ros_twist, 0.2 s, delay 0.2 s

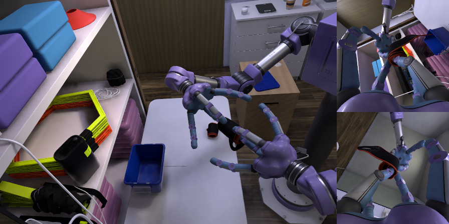R 712 -85 562, 0 99 -14, 39 13 91, 2, tips 0 -9 182, 116 0 177, 2 13 182, -126 0 173. L 713 -5 566, 0 -99 -14, -39 13 -91, 4, tips 0 10 181, 115 0 177, 4 -13 182, -116 0 177. Camera 1078 303 1140, -30 -66 -69, -83 54 -15

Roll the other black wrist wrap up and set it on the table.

right_twist: {linear: {x: 0.014, y: 0.002, z: -0.026}, angular: {x: -0.21, y: 1.66, z: -0.33}}
right_gripper: {position: 0.000}
right_thumb: {thumb_x: 0.000, thumb_y: 0.000, thumb_z: 0.000}
right_index: {index_x: 0.000, index_y: 0.000, index_z: 0.000}
right_middle: {middle_x: 0.000, middle_y: 0.000, middle_z: 0.000}
right_ring: {ring_x: 0.000, ring_y: 0.000, ring_z: 0.000}
left_twist: {linear: {x: 0.013, y: 0.000, z: -0.026}, angular: {x: 0.15, y: 1.68, z: 0.33}}
left_gripper: {position: 0.000}
left_thumb: {thumb_x: 0.000, thumb_y: 0.000, thumb_z: 0.000}
left_index: {index_x: 0.000, index_y: 0.000, index_z: 0.000}
left_middle: {middle_x: 0.000, middle_y: 0.000, middle_z: 0.000}
left_ring: {ring_x: 0.000, ring_y: 0.000, ring_z: 0.000}
